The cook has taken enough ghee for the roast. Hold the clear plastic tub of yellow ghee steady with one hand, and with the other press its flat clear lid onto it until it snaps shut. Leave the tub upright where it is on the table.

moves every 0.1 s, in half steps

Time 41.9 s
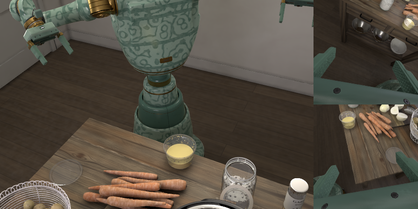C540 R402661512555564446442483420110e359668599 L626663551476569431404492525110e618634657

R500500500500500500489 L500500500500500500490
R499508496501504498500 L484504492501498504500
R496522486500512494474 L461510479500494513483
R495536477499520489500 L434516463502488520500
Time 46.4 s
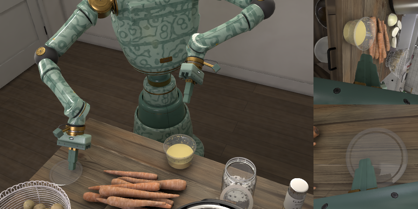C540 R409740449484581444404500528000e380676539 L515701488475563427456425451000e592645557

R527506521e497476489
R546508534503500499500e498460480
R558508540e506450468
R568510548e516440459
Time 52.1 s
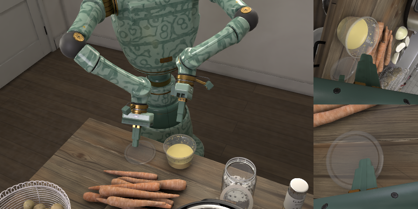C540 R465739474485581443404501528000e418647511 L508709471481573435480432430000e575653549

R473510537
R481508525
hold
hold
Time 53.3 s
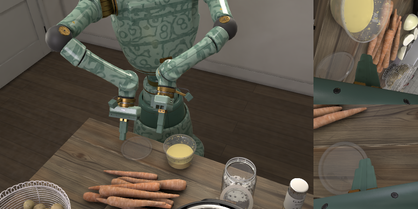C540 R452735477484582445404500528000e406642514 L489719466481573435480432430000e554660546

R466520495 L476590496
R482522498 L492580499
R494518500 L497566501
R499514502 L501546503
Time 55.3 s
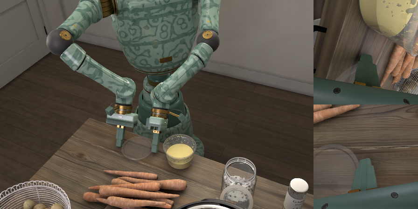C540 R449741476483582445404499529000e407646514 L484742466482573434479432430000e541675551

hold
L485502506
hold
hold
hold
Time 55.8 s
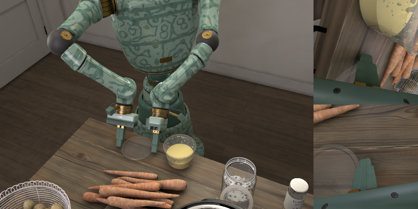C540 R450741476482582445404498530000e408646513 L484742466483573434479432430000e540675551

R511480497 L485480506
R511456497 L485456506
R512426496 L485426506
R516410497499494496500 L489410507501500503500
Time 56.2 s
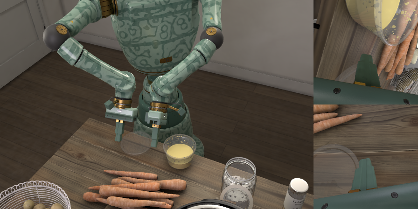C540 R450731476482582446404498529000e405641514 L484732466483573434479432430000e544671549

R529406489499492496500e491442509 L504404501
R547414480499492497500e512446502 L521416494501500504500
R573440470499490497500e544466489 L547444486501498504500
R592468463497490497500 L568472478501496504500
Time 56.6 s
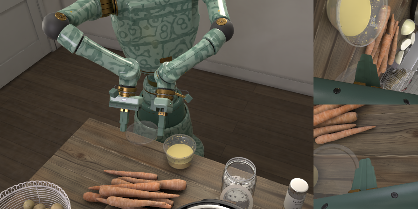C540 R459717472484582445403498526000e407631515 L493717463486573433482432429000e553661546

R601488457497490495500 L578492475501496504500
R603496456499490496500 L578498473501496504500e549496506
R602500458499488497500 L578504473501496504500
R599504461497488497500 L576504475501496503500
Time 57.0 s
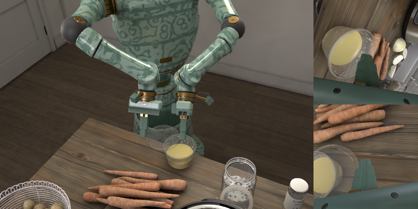C540 R477718463487582445402498521000e423633510 L512718457489573433486432428000e564660547

R587506468497490495500 L563508481501496503500
R571506475497490495500 L545508485
R550504483 L526508492499498502500
R540502488499492496500 L514506496
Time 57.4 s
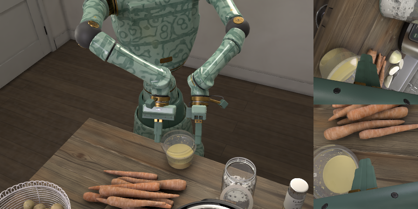C540 R488720459489582444402498517000e434638509 L523720454491573433488432428000e568662548

R526498492 L500504500
L491500501501502504500
hold
hold
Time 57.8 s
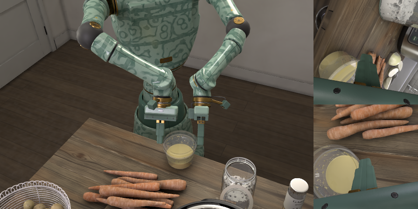C540 R490720458490582444401499516000e436639509 L525720453492573432489432427000e569662548

R509502503 L483504507
R507508504 L481510506
R507512504 L481514506
R508512501 L482512504
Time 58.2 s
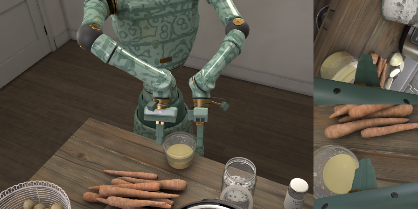C540 R489722458490582444401499516000e435640509 L525722453492573433489432427000e568663549

R511508499 L484510503
R513504500 L486508504
R512500502
hold
R510498501499496497500
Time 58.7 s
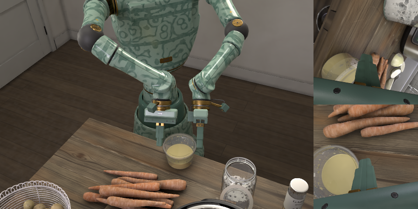C540 R489724458490582444401499516000e436641509 L525724453492573432489432428000e568665549

hold
hold
R506498502 L491500503
R499498504 L495498503
R494498504496486494500 L497492501
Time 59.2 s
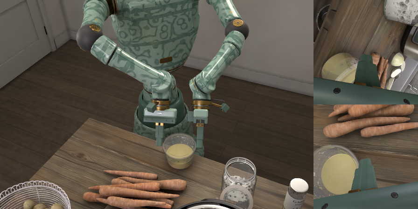C540 R489724458492582443401500514000e435641509 L525724453491573433489432427000e568665549

R492498504494474494500 L499484502
R488498504492468493500e446494503 L499480502500502500500
R486498504490466492500e444498505 L499478502500504500500
R486500504490464492500e439504507 L500476500499506502500
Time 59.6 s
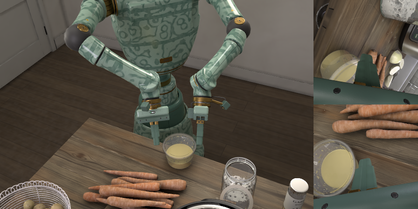C540 R487723459509578438401505491000e425640510 L524720454489573433488432428000e570663549

R488500504490464492500e440506510 L497478501499508502500
R487500506490464492500 L491480503500508500500
R487500506490464492513e431520517 L486482504500508500500
R485500506492464493500e432530520 L482488504500506500500
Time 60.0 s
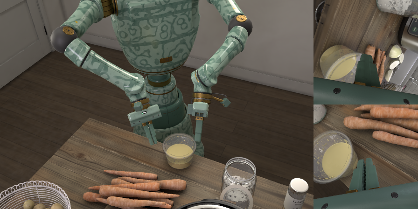C540 R485724460527573438406507468003e412643512 L523716454485573434485432428000e571661549

R485500506492464493525e436532523 L480492504500506500500
R487500506490462492500e437532525 L477496505500508500500
R489500507490462492515e445530526 L480498504500508500500
R496502507490464492500 L480502504500508500500
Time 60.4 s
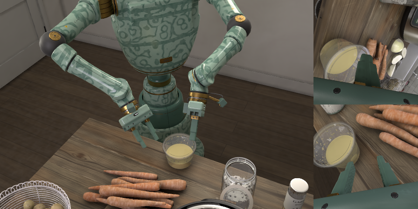C540 R482724461547568443418509443043e399649517 L518716455482573435481432429000e570660548

R504502508490464492515 L480500504499508502500
R509504509490464492500e481522513 L479502506499506502500
R511502504490464492515e492514506 L479502506500506500500
R512502502490464492500e503504499 L477504505500508500500
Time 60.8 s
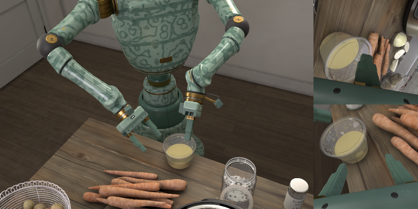C540 R483725462564561453436508423073e395652519 L514716455478573435478432430000e568661548

R514500503490464492515 L480504504500508500500
R516500503492464491500 L480504504500508500500
R514500503492464493515e531484483 L479504506500508500500
R513500500490464492500e535490482 L479504506500506500500
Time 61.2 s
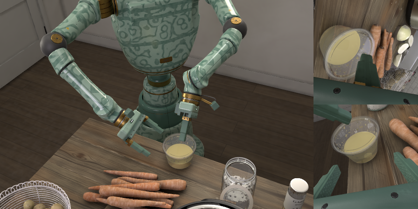C540 R486725463579554470462504408103e399650517 L509717456474573437473432432000e566662548

R513500500490466492507 L479504506499506502500
R512500502492472493500 L484504505499506502500
R508500503495480496500 L489502503500504500500
R503500503496488499500
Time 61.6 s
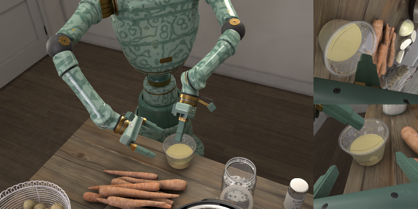C540 R488726463585550483480501402110e405651514 L506718457472573438471432433000e564663547

L497500501
hold
hold
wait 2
R511506497
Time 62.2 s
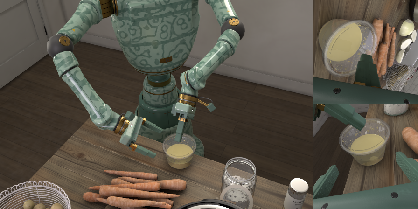C540 R488726463585550483481500402110e406651514 L506718457472573438471432433000e564663547

R521514492
R533522490
R537524489
R541526490
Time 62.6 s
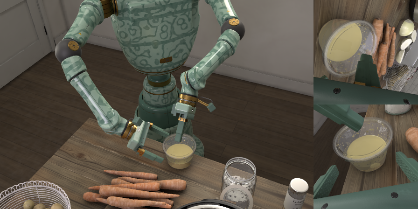C540 R496731460585550483481500402110e412655513 L506718457472573438471432433000e564663547

R541524490
R540524492
R540524492
R532518494
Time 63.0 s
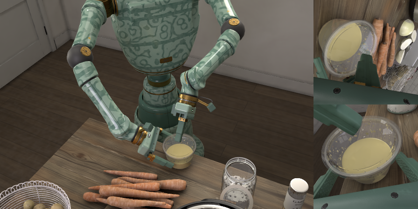C540 R503735459585549484481500402110e422661512 L506718457472573438471432433000e564663547

R520510496
R509504499
R504500499
hold
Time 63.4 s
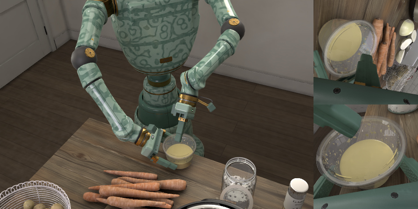C540 R506737458585549483481500402110e425663512 L506718457472573438471432433000e564663547

R500500500500500500497
R499500502500500500496
hold
R500498500500500500497
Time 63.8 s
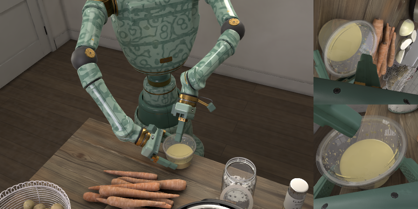C540 R506737458585550483481500402106e425663512 L506718457472573438471432433000e564663547

hold
R499498502500500500497
hold
R499498502500500500497
hold
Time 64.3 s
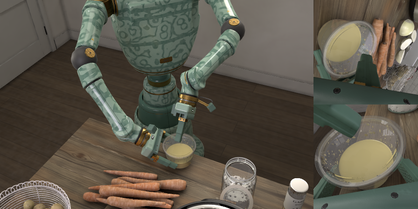C540 R506737458585550483481500402099e425663512 L506718457472573438471432433000e564663547

hold
R500498500
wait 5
R499496502
hold
hold
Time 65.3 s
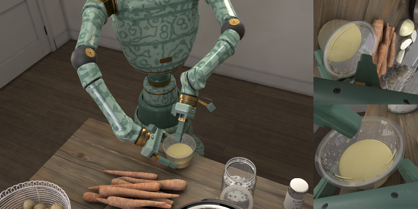C540 R506737458585550483481501402099e425663512 L506718457472573438471432433000e564663547

hold
L503504503
L505512504
L505516504
L503514503
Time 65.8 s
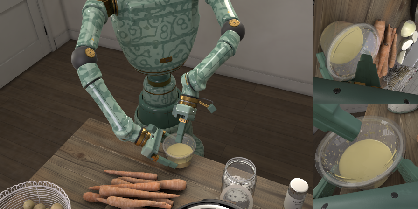C540 R506737458585550483481501402099e425663512 L506720457472573438471432433000e564664548

L501514503
L499514502
L499516502
L499520502
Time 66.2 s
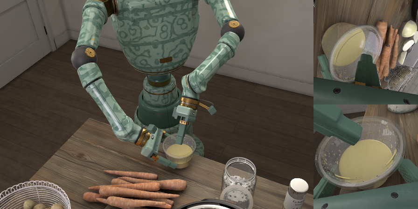C540 R506737458585550483480501402099e425663512 L507722457471573437471431433000e564666548

L499524502
L499528502
L501530503
L502530501
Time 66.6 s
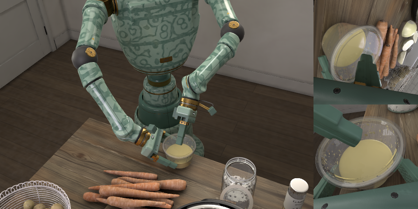C540 R506737458585550483480501402099e426663512 L507723457471572437472430434000e564666548

L500530500
hold
hold
R501502498500500500500
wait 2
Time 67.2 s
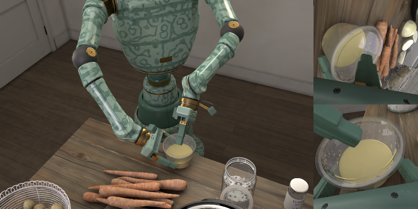C540 R506737458585550483480501402099e426663512 L507723457471571436472430434000e564667548

hold
R499502496
hold
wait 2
R501502496500500500511 L500518500
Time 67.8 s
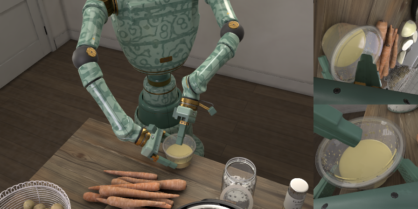C540 R506737458585550483480501402099e426663512 L507723457471571436472430435000e564667548

L500506500
L501488503
R497498501 L501470503
R485486508 L502448507
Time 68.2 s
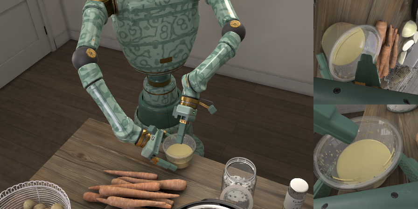C540 R506738457585550483480501402110e426663511 L507722457472573438471432433000e565664548

R468474513499500497500 L506438515
R449462515 L510436520500502500500
R436454515 L511438525500502500540
R427442516 L513440532500500500540
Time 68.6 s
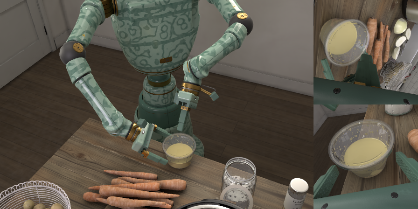C540 R497730460585549483480500402110e414656512 L509707461471573438471432433000e572657548

R429434518 L514446534500500500540
R436432517 L513452532500500500532e535464509
R449436513 L512460527
R461450508 L510470520
